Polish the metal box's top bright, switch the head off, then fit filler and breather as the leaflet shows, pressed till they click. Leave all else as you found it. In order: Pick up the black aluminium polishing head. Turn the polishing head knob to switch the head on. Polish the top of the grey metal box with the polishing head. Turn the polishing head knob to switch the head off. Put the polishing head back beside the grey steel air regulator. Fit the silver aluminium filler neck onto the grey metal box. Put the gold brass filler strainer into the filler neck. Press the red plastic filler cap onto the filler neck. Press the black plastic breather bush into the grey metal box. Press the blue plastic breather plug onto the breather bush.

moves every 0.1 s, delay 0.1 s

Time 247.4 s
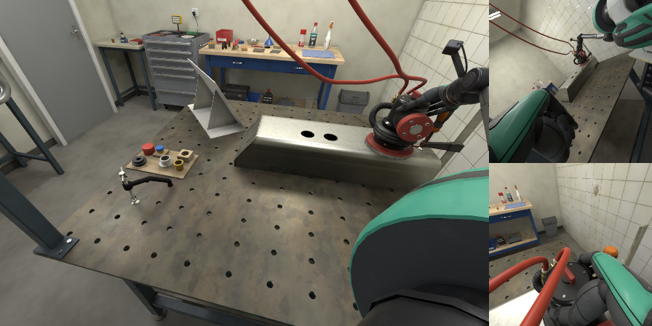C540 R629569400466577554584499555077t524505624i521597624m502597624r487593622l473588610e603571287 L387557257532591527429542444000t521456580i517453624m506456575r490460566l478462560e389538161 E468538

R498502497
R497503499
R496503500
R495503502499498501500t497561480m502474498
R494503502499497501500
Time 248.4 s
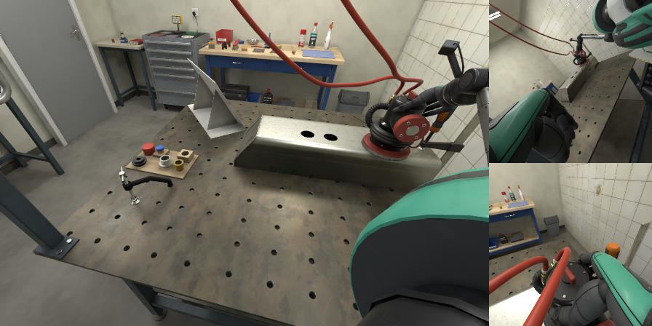C540 R625569399465577553582499557077t524505624i521597624m503597625r487593622l473588610e603573286 L387557257532591527429542444000t521456580i517453624m506456575r490460566l478462560e389538161 E468538

R494503502
R496503501500498501500
R498503501
hold
R500503501499499501500
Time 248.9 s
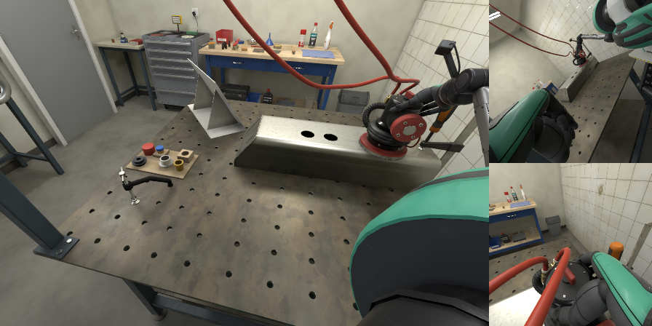C540 R623569399464577553582499557077t524505624i521597624m503597625r487594622l473588610e603573286 L387557257532591527429542444000t521456580i517453624m506456575r490460566l478462560e389538161 E468538

hold
hold
hold
hold
hold
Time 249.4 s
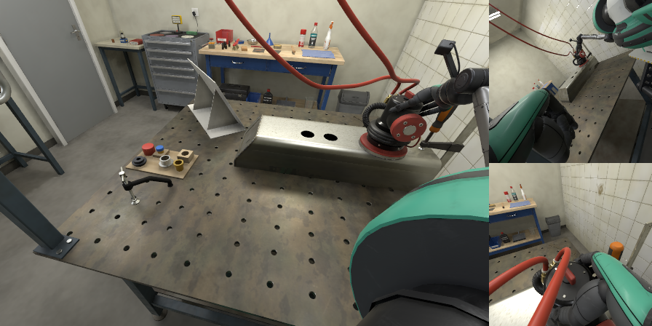C540 R623569399464577553582499557077t524505624i521597624m503597625r487594622l473588610e603573286 L387557257532591527429542444000t521456580i517453624m506456575r490460566l478462560e389538161 E468538

hold
hold
hold
hold
hold
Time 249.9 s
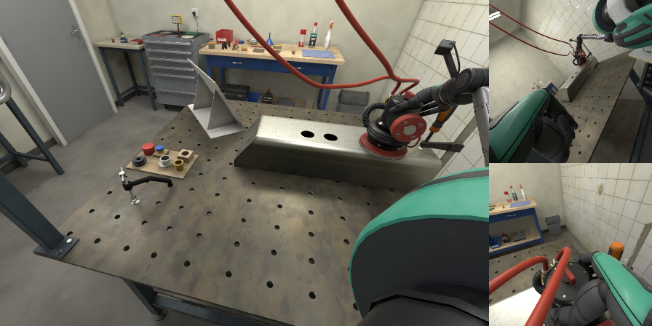C540 R623569399464577553582499557077t524505624i521597624m503597625r487594622l473588610e603573286 L387557257532591527429542444000t521456580i517453624m506456575r490460566l478462560e389538161 E468538

hold
hold
hold
hold
hold
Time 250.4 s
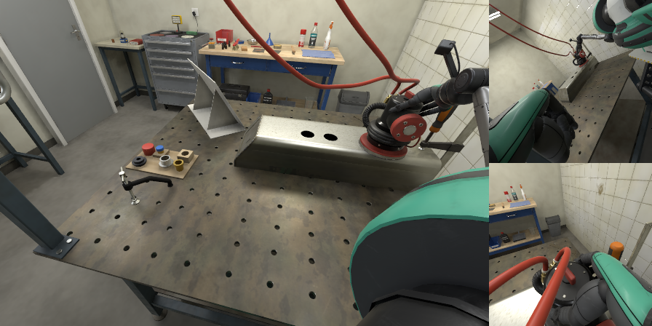C540 R623569399464577553582499557077t523505624i521597624m503597625r487594622l473588610e603573286 L387557257532591527429542444000t521456580i517453624m506456575r490460566l478462560e389538161 E468538

hold
hold
hold
hold
hold
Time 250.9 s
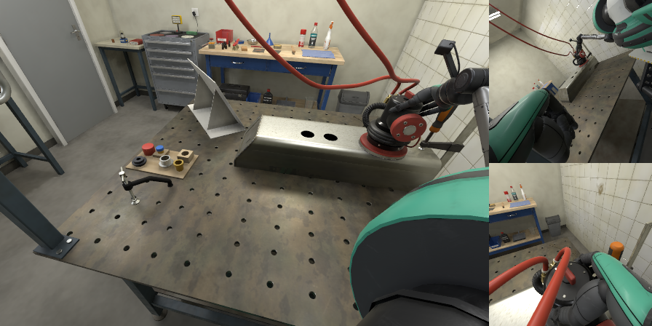C540 R623569399464577553582499557077t523505624i521597624m503597625r487594622l473588610e603573286 L387557257532591527429542444000t521456580i517453624m506456575r490460566l478462560e389538161 E468538

hold
hold
hold
hold
hold
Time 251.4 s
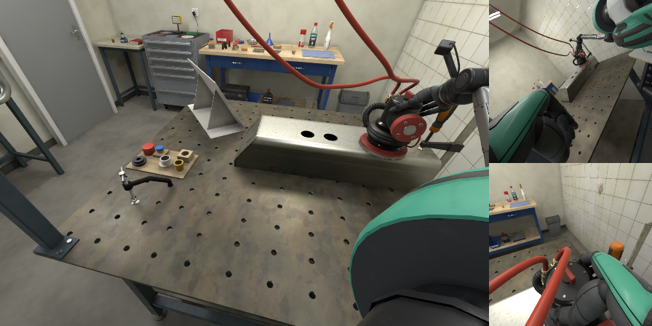C540 R623569399464577553582499557077t524505624i521597624m503597625r487594622l473588610e603573286 L387557257532591527429542444000t521456580i517453624m506456575r490460566l478462560e389538161 E468538

hold
hold
hold
R500488501
R499473499499498501500
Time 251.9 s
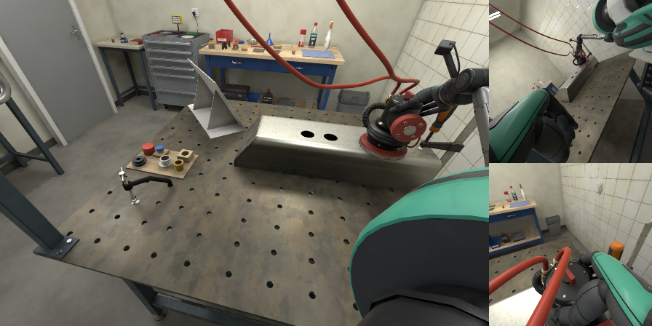C540 R623569399464577553582499557077t524505624i521597624m503597625r487594622l473588610e602573286 L387557257532591527429542444000t521456580i517453624m506456575r490460566l478462560e389538161 E468538

R495463493501493501500
R490459482502487500500t504561479r501494500
R486468472501483500500
R485479468501481500500
R485486469500480501500
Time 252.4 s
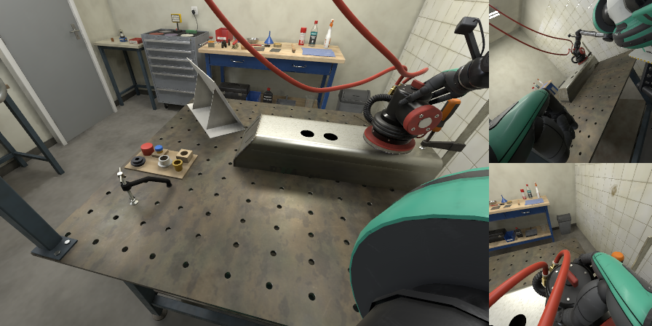C540 R619559393456577545572501569078t514505624i521597624m502598625r486596622l473588610e603570286 L387557256532591526428542444000t521456580i517453624m506456575r490460566l478462560e389538159 E468538

R486489471500480501500e500505492
R486489472500480501500e501503493
R485489472500480500500e501502495
R482488472500480500500e500501497
R479489473500480500500e500500498
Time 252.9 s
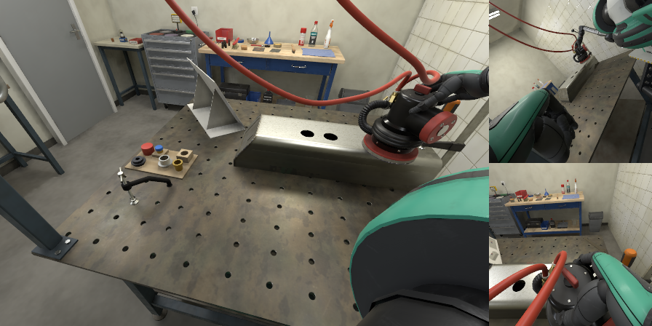C540 R612557379443577529547502588078t512504624i521595625m502598625r486596622l473588610e602574283 L387557256532591526428542444000t521456580i517453624m506456575r490460566l478462560e389538160 E468538

R477491476500479500500
R475494478499479500500
R470496482499480501500
R466497485500480501500
R464498486500480500500
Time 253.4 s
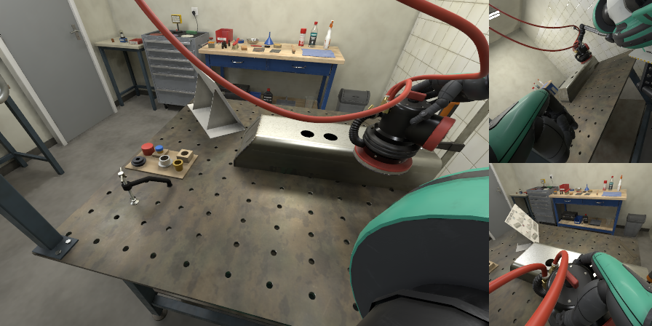C540 R598556366436577504509502600078t511504624i521595625m502598625r486596621l473588610e602575283 L387557256532591526428542444000t521456580i517453624m506456575r490460566l478462560e389538160 E468538

R464498486500480500500e502499496
R464498486500481500500e505497494
R463498486500481500500e503498497
R459500487500483500500e498503499
R454503488499486501500e495506499
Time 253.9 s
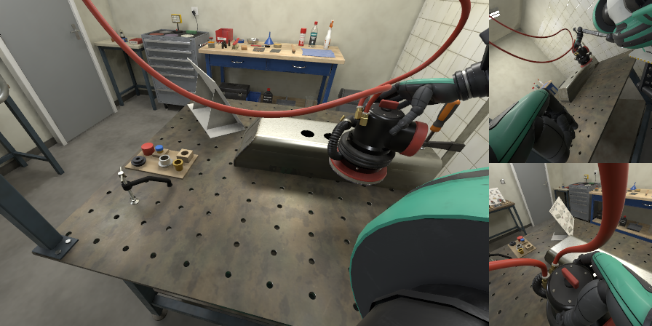C540 R579559359439577482473501596078t511504624i521595625m503598625r486596621l473588610e602575282 L387557256532591526428542444000t521456580i517453624m506456575r490460566l478462560e389538160 E468538

R449506490499490501500e494510497
R447508491500494500500e494511495
R447510493500498500500e493513495
R448510494500501500500e494512494
R448511495500503500500e495511494
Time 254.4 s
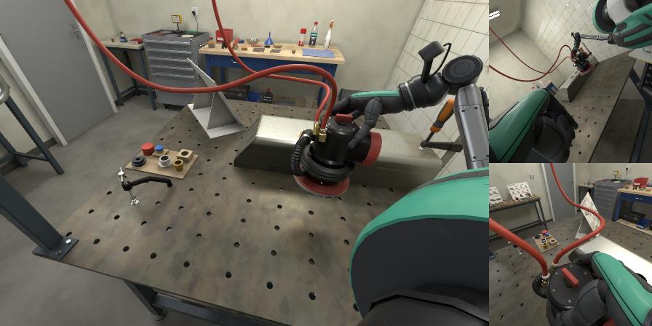C540 R556565354443577471458502590078t511504624i521595625m503598625r486596621l473588610e599580281 L387557256532591526428542444000t521456580i517453624m506456575r490460566l478462560e389538160 E468538

R447511495500504501500e496508495 L502499501
R447511495 L514499514499500501500
R447511495500503500500 L528498529498501502500
R447511496501504500500 L536498537498501502500
R448512497501504501500 L537497538498501503500
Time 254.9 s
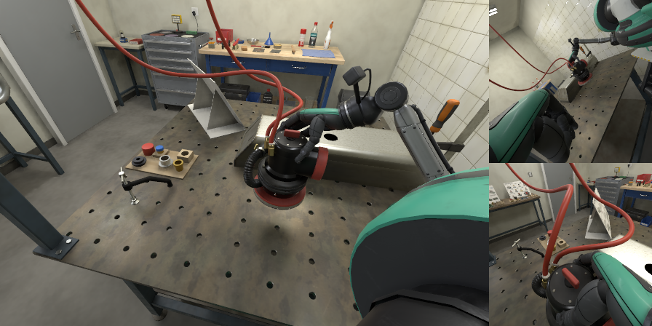C540 R525574352442577473461503592078t511504624i521595625m503598625r486596621l473588610e596584280 L393557263531592525428540444000t521456580i517453624m506456575r490460566l478462560e387537164 E468538

R448512496501503501500 L537497537498501503500
R448510495501504500500 L537497537499500503500
R448510495501504500500e486503520 L537497537499500502500e490484534
R449509496501504501500 L537497537499501502500
R454508496501503501500 L537497537499501503500
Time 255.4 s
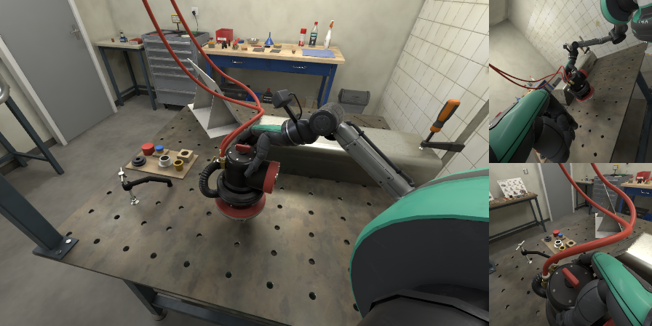C540 R497584350441577476466503594078t511504624i521595625m503598625r486596621l473588610e592584288 L413556283527594520425534443000t521456580i517453624m506456575r490460566l478462560e381530180 E468538

R462505497 L535497535499500503500
R478500498501502501500 L522497521
L509498506
L502498498
hold
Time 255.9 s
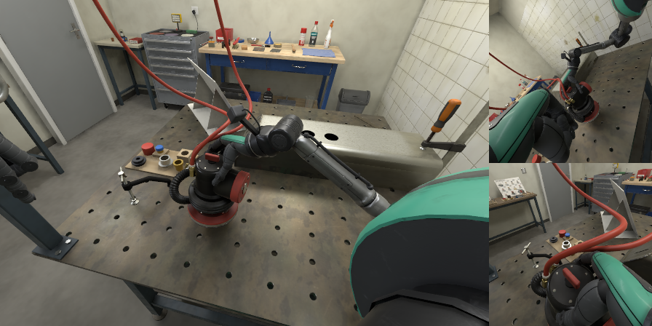C540 R480589349439576477468503595078t511504624i521595625m503598625r486596621l473588610e584587293 L427555297524596517423530443000t521456580i517453624m506456575r490460566l478462560e379523195 E468538

R501493499
hold
R501495501
R502496502 L501499499
R503496501501500499500 L501498499
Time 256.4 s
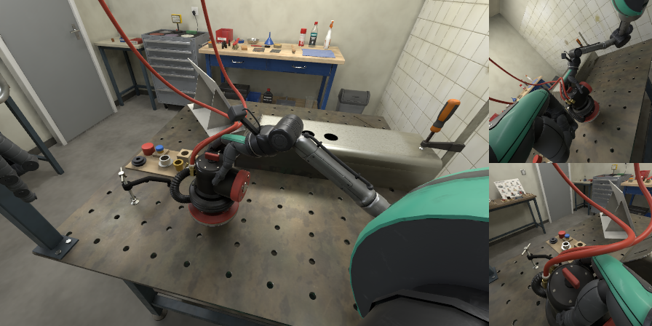C540 R480588349439576478469502595078t511504624i521595625m503598625r486596621l473588610e584587294 L427555298524595518423530443000t521456580i517453624m506456575r490460566l478462560e379524195 E468538

hold
R502494499
L501499498
hold
hold
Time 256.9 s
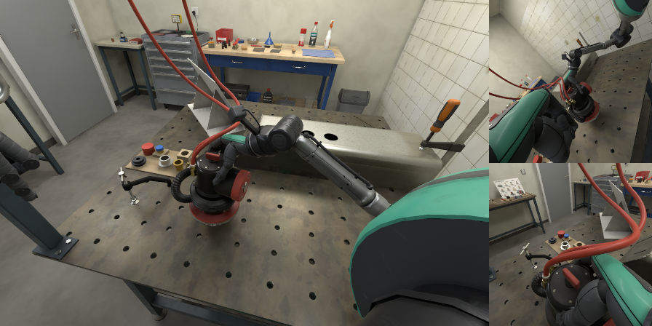C540 R481589350440577478469502595078t511504624i521595625m503598625r486596621l473588610e584587294 L427555298524595518423530443000t521456580i517453624m506456575r490460566l478462560e379523196 E468538

hold
hold
hold
hold
hold
